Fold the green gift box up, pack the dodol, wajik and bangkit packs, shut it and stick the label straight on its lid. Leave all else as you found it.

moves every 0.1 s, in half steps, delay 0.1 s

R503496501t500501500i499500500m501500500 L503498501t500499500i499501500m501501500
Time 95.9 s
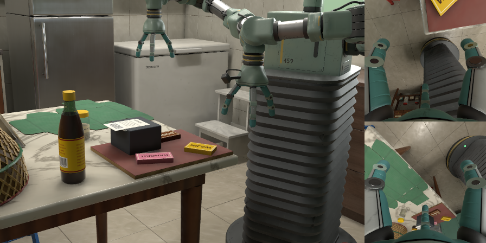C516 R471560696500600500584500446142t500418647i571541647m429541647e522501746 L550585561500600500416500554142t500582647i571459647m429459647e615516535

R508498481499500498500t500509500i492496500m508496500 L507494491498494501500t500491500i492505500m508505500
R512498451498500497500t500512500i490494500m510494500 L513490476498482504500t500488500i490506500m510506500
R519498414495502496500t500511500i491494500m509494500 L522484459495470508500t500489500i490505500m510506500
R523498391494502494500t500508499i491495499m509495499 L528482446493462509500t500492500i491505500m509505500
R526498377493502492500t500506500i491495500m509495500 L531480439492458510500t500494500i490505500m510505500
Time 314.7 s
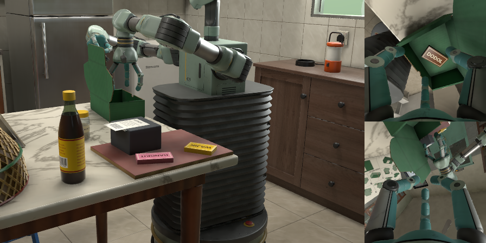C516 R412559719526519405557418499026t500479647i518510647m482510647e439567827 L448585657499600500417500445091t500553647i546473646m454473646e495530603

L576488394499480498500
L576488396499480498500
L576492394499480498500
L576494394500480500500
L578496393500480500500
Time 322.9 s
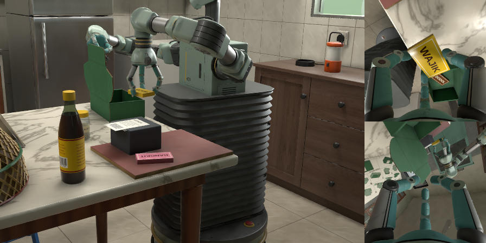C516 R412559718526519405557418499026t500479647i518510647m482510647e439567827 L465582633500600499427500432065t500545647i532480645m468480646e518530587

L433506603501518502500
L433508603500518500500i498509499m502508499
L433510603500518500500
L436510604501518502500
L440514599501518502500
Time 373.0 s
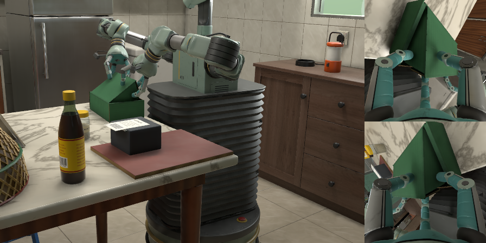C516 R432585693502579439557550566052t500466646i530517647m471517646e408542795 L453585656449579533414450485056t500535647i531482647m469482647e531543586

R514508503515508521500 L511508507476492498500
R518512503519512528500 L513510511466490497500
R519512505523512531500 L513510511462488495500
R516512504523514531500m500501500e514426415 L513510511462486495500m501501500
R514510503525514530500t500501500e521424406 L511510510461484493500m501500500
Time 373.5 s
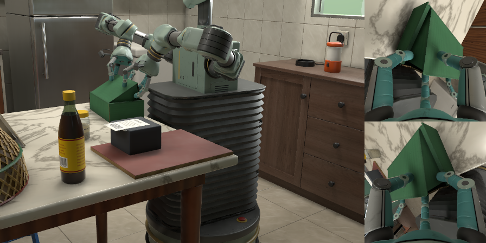C516 R434587693487584448553551568053t500465646i530517647m470517646e409533786 L455588657448584515414450490055t500535647i531482646m469482647e524535590

R513512502529516525500e525430401 L509510511463484489500
R514512503534516517500t500505500i497499499m502498500 L508510509468484482500
R513512502537514503500t500509499i494497498m505496499 L507512508479488473500t500495499
R511514503539510491500t500511498i493496498m506495499 L507512508490490464500t500493499m501501500
R508516502536506478500m508495498 L506512506502494457500t500491499e466492525
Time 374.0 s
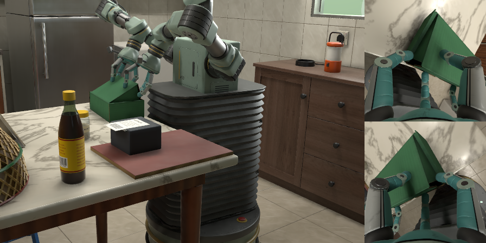C516 R436588694466589468553546572056t500459647i528516646m470518646e414518766 L456588658456589487411454492059t500541647i531482646m469482647e509520603

R505518501535504469500 L506514506510496454500t500489499e473504514
R505522501531502463500i498499499m506496498 L505518504516498453500t500487499
R507526503532500460500 L505524504519498454500t500485499
R507532503532500455500 L505530504522500452500t500484499
R508540505532500455500 L508538505524500451500t500483499
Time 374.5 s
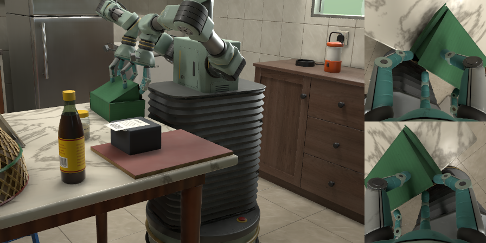C516 R437586694481597487562522575047t500459646i523514645m477514645e414518762 L457586659480597490403478485059t500542646i531482646m470483647e506518606

R509554504528502457500 L509554504523500456500t500482499
R511568507523502465500 L513566506520498463500t500482499
R511568510520502472500 L516568504514498468500t500482499
R491470489493500509500t500509499i498496499 L486472497497500511500t500488499m500501500
Rm502497499 Lt500496501
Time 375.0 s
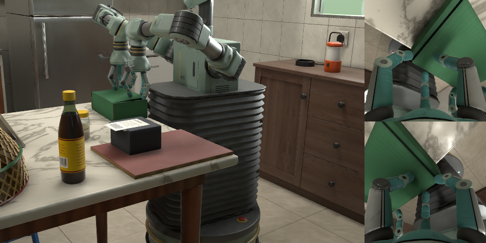C516 R438593695503600498566499575042t500468645i523514645m477515645e410526761 L458593660500600504402501481049t500526645i531482646m470481647e502526604

Rt500501500i500499500m501498500 Lt500505502
Rt500501500i499499500m502499500 Lt500511501m500502499
Rt500501500i498499499m502499499 Lt500512501
Rt500493502i509506503m492505502
Ri512507503m490505502 L500498500t500504500m501501500
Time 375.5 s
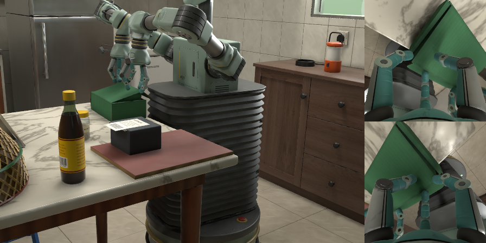C516 R437586694496600493566508575036t500472645i522512644m478513644e413520762 L456586659492600500402492482052t500531647i531482646m469482646e505521605

Ri513508504m490505503
Ri506504501m496502501
R501498502496498498500i500500499 L503498501501500502500
R496498505487498494500i497498499 L502496496510500508500
R489496509478498490500 L502496492520500514500
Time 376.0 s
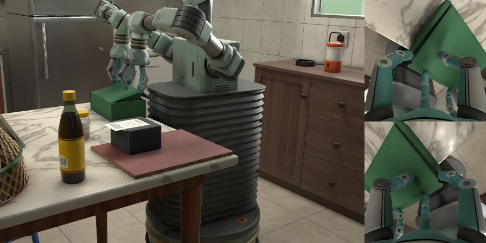C516 R437586694496600493566508575056t500465647i533519647m469518647e413521762 L456586659492600501402492482055t500535647i531482646m470483646e505521605

R486494511468500486500 L503494489528498520500m500500501
R483494510465500484500 L502494487532498523500
R486498511461500481500 L504496488533498524500
R487500510461498481500 L504500488535498523500m502501500
R492504510460498480500 L504504491536500525500
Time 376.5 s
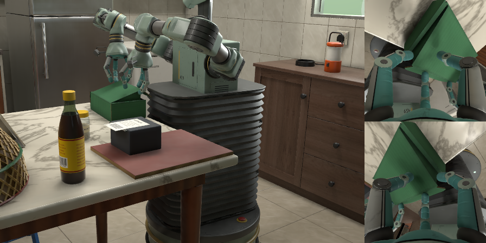C516 R434585695507595470567518572054t500465647i530518646m469518647e408531779 L456585657478595520404482478056t500535647i531482646m468482647e517531594

R495506508461498481500 L505506492535500523500m501501499
R498508508466498483500 L506506494529498522500
R500504504474500488500 L505506497524498516500
R504502500484500493500 L499502503513498511500
R508500493 L496500509508500505500
